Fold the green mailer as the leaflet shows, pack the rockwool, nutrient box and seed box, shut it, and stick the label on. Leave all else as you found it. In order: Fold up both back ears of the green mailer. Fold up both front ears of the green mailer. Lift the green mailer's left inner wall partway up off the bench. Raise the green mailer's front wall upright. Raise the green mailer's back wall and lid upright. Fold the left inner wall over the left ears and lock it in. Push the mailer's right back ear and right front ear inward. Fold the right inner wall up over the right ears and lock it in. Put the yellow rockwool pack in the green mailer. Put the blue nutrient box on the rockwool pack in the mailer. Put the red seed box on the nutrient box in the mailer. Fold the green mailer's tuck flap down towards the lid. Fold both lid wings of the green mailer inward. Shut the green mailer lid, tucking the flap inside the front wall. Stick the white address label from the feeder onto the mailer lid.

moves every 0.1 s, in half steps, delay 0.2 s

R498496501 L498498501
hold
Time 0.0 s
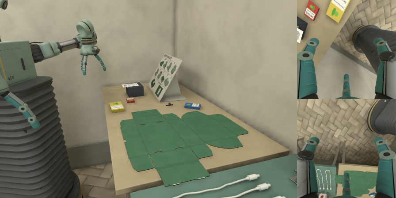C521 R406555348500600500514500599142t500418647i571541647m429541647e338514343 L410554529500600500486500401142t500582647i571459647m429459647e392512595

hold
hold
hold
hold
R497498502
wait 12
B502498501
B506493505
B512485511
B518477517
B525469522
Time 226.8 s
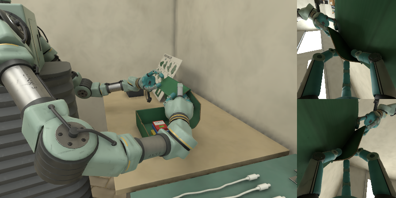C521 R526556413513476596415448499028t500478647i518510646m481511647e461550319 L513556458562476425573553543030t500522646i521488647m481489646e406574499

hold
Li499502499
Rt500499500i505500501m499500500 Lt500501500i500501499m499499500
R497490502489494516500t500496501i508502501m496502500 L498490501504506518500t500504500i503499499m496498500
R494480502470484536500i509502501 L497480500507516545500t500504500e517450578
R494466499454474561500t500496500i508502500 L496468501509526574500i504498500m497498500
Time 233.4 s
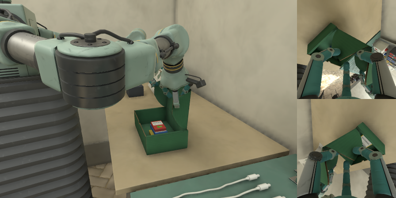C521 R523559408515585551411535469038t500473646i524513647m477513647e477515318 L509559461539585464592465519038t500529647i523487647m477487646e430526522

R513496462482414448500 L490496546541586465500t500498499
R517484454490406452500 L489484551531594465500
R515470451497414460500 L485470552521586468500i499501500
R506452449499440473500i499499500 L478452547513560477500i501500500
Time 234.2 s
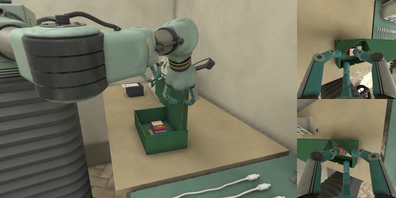C521 R526552395516583553475555420035t500473647i519513646m477513647e471508309 L504553474541583463562445444035t500527646i520487646m477487646e422516535

hold
L497498500
hold
Rt500499500i501501500m499501500 Lt500502500i502499500m498499500
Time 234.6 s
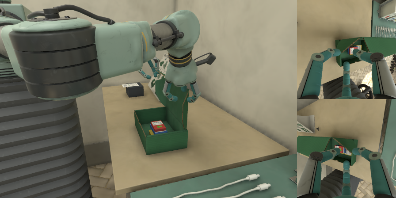C521 R526551394516583553476555420037t500473647i523513646m477513647e471508309 L504551475541583463561445443037t500527646i523487646m477487646e422516535

R496478498500502500500t500491500i508505500m492505500 L495478504500498500500t500511500i510495500m491495500
R499454496500504503500t500482500i516509500m484509500 L498454507500496503500t500518500i516491500m484491500
R506440501499514511500 L505440506494486512500
R513442510496526524500 L514444502491474525500
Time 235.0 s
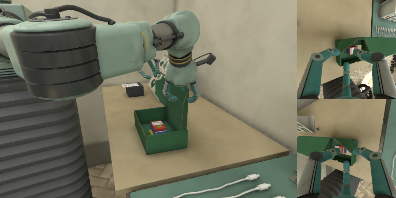C521 R526550394516583553475555420046t500468647i527516647m473516647e471507309 L504550475541583463562445444048t500533647i527484647m472484646e422514536

R519458521493540536500 L525460496487460535500
R524472527492548545500 L532472493485452542500
R525480532491554547500 L535480490483446546500
R525484532490554549500 L536482487483446546500
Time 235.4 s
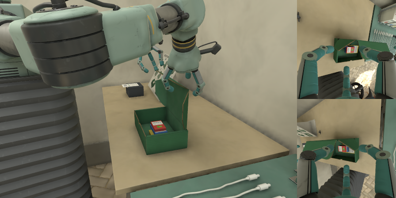C521 R528541395512587549456548424073t500455647i539522647m461522647e477504316 L506542475534587464577452457073t500545646i539478646m461478646e428506530

R521484530490552546500 L531484488483448543500
R518484526492546542500 L527486489485452539500
R514486525493540536500 L524488492487458533500
R512490521493534531500 L521490491489466529500
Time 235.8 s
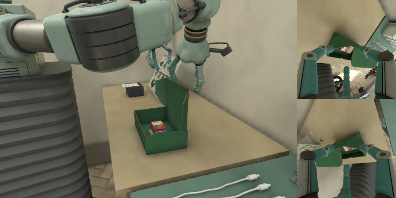C521 R533539400500591542424527441074t500455647i539522647m461522647e484501327 L513539473521591464596473488074t500545646i539478646m461478646e437501520

R508498519496526524500 L515500491493474521500
R504512518497518515500 L510510490495482514500
R500514513499510508500 L504514492498490507500
L499510496
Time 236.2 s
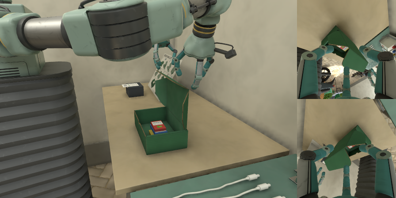C521 R535539403492591540410511457074t500455647i539522647m461522647e488500334 L517539472513591462599489509074t500545646i539478646m461478646e441498512

R496500505500502500500
hold
hold
hold
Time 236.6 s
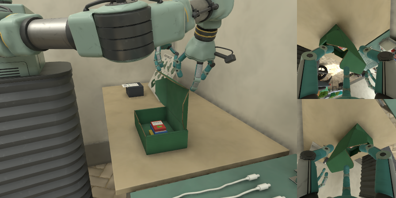C521 R535541404491591540409508460074t500455647i539522647m461522647e488501335 L517541471513591461599491512074t500545646i539478646m461478646e442499511

hold
R497498500
L496498501
R497496500 L494498502
hold
R498496501
hold
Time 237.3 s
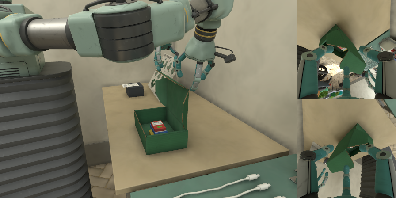C521 R536540404491591540409509460074t500455647i539522647m461522647e488501335 L517541471513591461599491512074t500545646i539478646m461478646e442499511

hold
R490506503500502503500 L499502496502506503500
R481514505499504506500 L503508490505510506500
R481524508502504506500 L502516486501510504500
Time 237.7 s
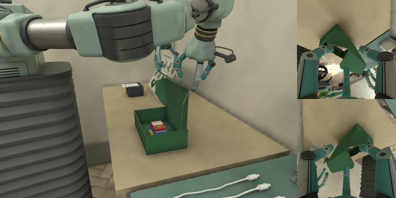C521 R536541404491591540409508460074t500455647i539522647m461522647e488501335 L517541471512591462599492511074t500545646i539478646m461478646e442499511

R485526507505502504500 L499524488496506501500
R488524507508498501500 L492526493492504496500
R486520505508492497500 L488524497494508492500
R484520505504486492500 L484520495503514490500
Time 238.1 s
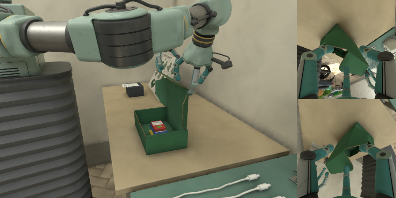C521 R533545405489590542408507461074t500455647i539522647m461522647e488504334 L518545468509591460600493506074t500545646i539478646m461478646e444500507

R480522503498480484500 L481522492510520490500
R478528502494480482500 L481526489515520491500
R482532499493484485500 L483532491515518491500
R487538500497492490500 L485536494509510493500e498530501
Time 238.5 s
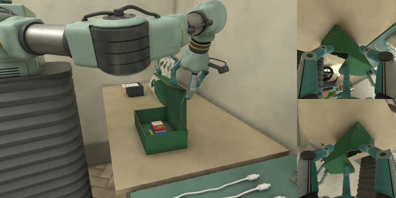C521 R531549406491591541413513453074t500455647i539522647m460522647e487506332 L516549467510592463599488497074t500545646i539478646m461478646e442503510

R490540500504500495500m502501500 L487540500498500494500
R486540495526512508500 L484542502471486495500
R481536492549524520500m503500500 L478540504442474494500
R474536490566530530500 L471540502422468495500
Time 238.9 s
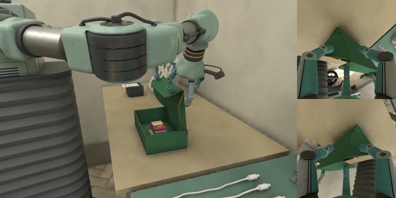C521 R529556406493590543414517451075t500455647i539522647m460523647e485510329 L514555466513592462599484494074t500545646i539478646m460478646e440510513

R470536491571530533500 L468538497415468495500m502500501
R469536496574522534500 L468538492414476493500
R470536501575512531500m502499499 L472538486415486492500
R476532508568496528500i499502500 L481536482424504493500
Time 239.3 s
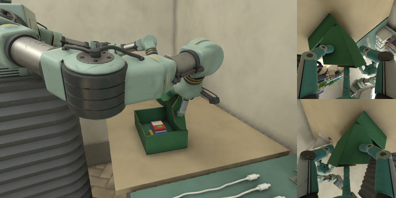C521 R525562405488565575405515472074t500455647i539521646m461523647e475523318 L510561465524566429597485519075t500545646i539478646m460477647e427533522

R481530515562480525500 L490532480432520494500
R481524518547470512500m503499500 L490526477450530488500m503501500
R474524512531466491500 L481522479476532478500
R466522506516470472500 L470522481498530468500i500499501m505502499
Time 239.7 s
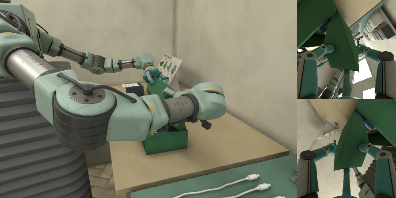C521 R521566407475532591405511470074t500455647i538522646m460523646e473536322 L507566462520532407598489517075t500545646i539478646m459477647e425545516

R458522502508474461500i501501501m505498500 L464522483512526463500
R460522498494482459500 L462522487527518466500m506502499
R465518491472494458500m506498500 L464518495544506476500
R472512486454506457500 L466512501559496482500m505501499e461500551
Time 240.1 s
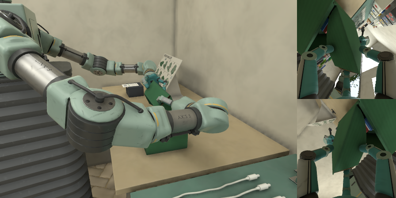C521 R515570407466532588415530457075t500455647i539524647m461523646e473538324 L502570459511532406596471501074t500545646i539477647m460478647e425546515

R471512485444508455500i500499500 L465514504569492484500m505501500e470486549
R467518487448504452500 L464520500569494482500e479482539
R469530489463502453500t500502499 L466530499556496477500m503500500
R470540491482502454500m502499500 L469540496537498469500t500498500
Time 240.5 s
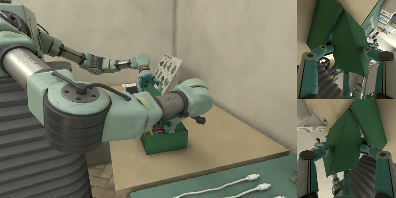C521 R511574404480563575423537449075t500453647i540523647m463522647e469529314 L497574460518562424592462491074t500547647i539477647m463478646e419545524

R471548492499502453500 L472548496522500460500m502501500
R475550494507500454500t500504500m501499500 L475550494516500455500t500497500m501501500
R479548496510500454500t500504500 L479548496513500455500
R485540497511500461500m501498500 L483540498509500460500t500496500
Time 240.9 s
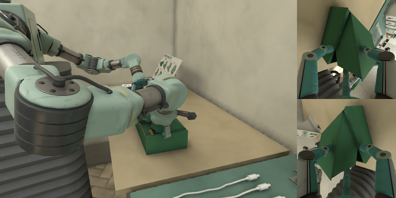C521 R507582403500570571435554447075t500453646i540523647m463523647e463528307 L493582459533570437583446483075t500547647i539477647m463477647e411550527

R490526497506500475500t500504500 L490526500m501502499
Rm500498500 L496512501503500488500t500496500
Rt500505500 L498504501t500495500m500503500
Rm500498499 Lm500503500
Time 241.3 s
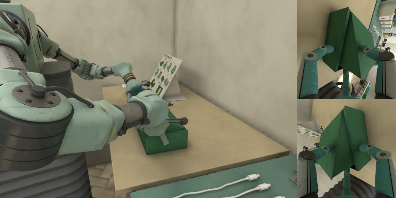C521 R506587402512566575446567449075t500453647i540523647m462523647e459529303 L492587459545566440572433481075t500546647i539477647m462476646e403556528

Rt500505499m500497499
R496500501498502504500 L496500501499500506500
R490502497491502517500 L490502497498500520500m501503500
R484504495486504531500t500505500 L484504495497498535500t500495499m501503500
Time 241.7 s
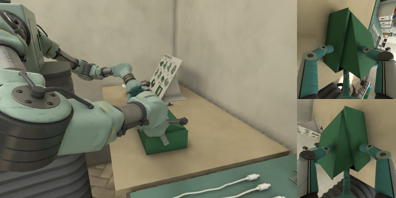C521 R506587402512566574446567449075t500455646i540523647m461522646e459529303 L492587459545566440571433481075t500546647i539477647m461477646e403556528

R481508495483502541500 L481508495496498544500
R481512495485502542500 L479512496494498545500
R482514496488500543500 L482514496492500542500
R486516498489500541500m502498500 L488514497489500541500
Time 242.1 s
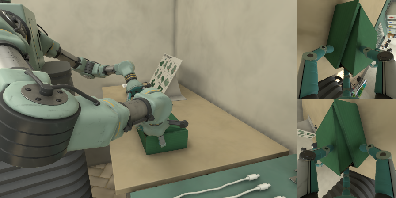C521 R503589401499573569433551445075t500455647i540523647m460522646e462529306 L489589458531573439584449483074t500545647i539477647m460477647e408553527

R490514500491500537500m501500500 L492514499489500539500m501501500
R493512501492500532500t500503499 L494514499493500533500t500498500m500499500
R496508501494500522500m499501500 L496508501496500521500
R497500500m499501500 L496500501t500499500
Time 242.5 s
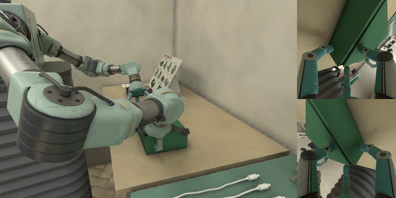C521 R501592401483574565424532443072t500457647i540523647m462521646e466532311 L487592457514574434594469485072t500543646i539477647m462479647e414550525

R499488496t500501500 L494488505
R500476490t500500501 L495476509t500499500
R502458486 L495458516
R503444485t500497500 L496444518t500502500
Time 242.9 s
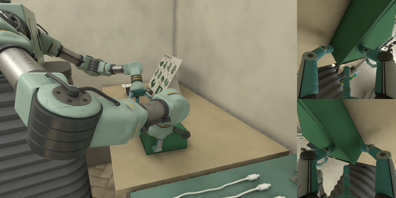C521 R501591400479574564423527443072t500458646i540523647m461522646e467531312 L486591458511574434595473485072t500542646i539477647m461478647e415549525

R502430486 L494430518
R502420486 L492420516t500502500
R499418488t500499500 L493418513
R500426490 L494426512
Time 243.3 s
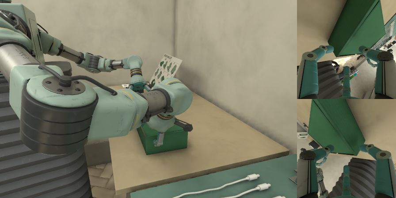C521 R502581398479574564422527443074t500455646i540523647m461522646e466526309 L486581461511574434595473485073t500544646i539477647m461478647e415544529

R498450494 L496452508
L498474504
R497490500
hold
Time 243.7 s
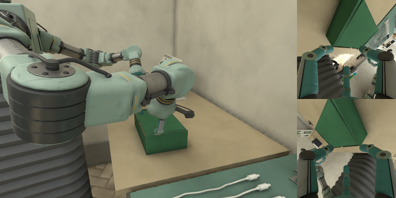C521 R502572396479574564422527443074t500455646i540523647m461522646e466522307 L486572462511574434595473485073t500544646i539477647m461478647e416539531

hold
B499500500
B491497502
B477493505
L492496496500500500500 B461489508
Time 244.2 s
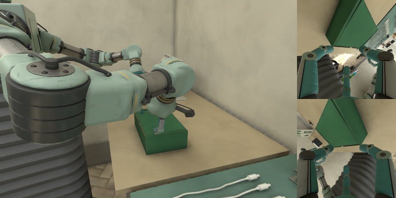C521 R502571396479574564423527443074t500455646i540523647m461522646e465522306 L486571462511574434595473485073t500544646i539477647m461478647e415539531

B449486510
B443484512
L493494498 B442483512
B447484511
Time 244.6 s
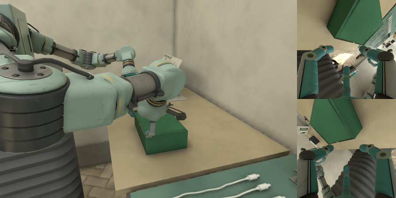C521 R489571388477574563424527441074t500455646i540523647m461522646e453521296 L471571454512574434595473487073t500544646i539477647m461478647e397539520

B456487509
B470492507
B486496503
hold
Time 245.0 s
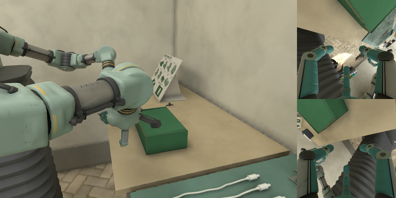C521 R473571377476574563426528439074t500455646i540523647m461522646e443522287 L453571442515574435596473490073t500544646i539477647m461478647e380539507

hold
hold
hold
hold
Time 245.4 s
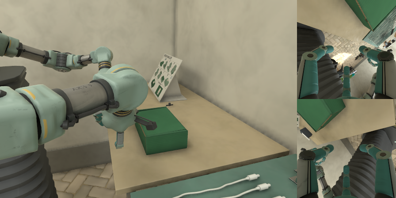C521 R474572378475574562426527439074t500455646i540523647m461522646e442522286 L453572443514574434596473491073t500544646i539477647m461478647e380539507

hold
hold
hold
hold
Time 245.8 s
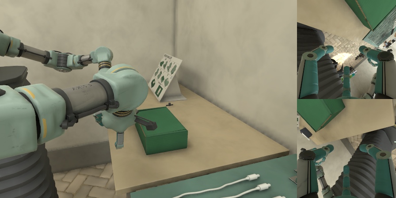C521 R472571376476574563426527439074t500455646i540523647m461522646e442522286 L452571442515574435596473491073t500544646i539477647m461478647e379539507

hold
hold
hold
hold
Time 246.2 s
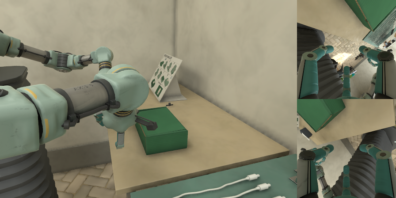C521 R473571377475574563426527439074t500455646i540523647m461522646e442522286 L453571442514574435596473491073t500544646i539477647m461478647e379539507

hold
Re504508505 Le504504499
R497496502e505512504 Le506506501
Re505518504 L497496500e508510501
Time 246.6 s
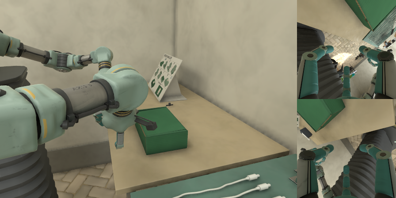C521 R473571377475574563426527439074t500455646i540523647m461522646e442522286 L453571442514574435596473491073t500544646i539477647m461478647e379539507

Re505520504 Le508512501
Re505522504 Le510514503
R498494501e505524504 Le510516503
Re507528502 L497496502e511518504
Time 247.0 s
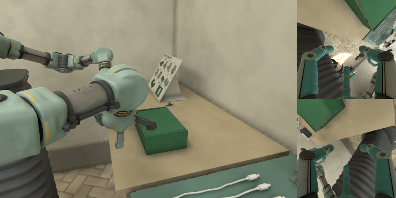C521 R473571377475574563426527439074t500455646i540523647m461522646e442524285 L453571442515574435596473491073t500544646i539477647m461478647e380541507

Re507532502 Le511520504
Re507534502 Le512522503
Re506536505 Le512522503
Re506536505 Le512522503
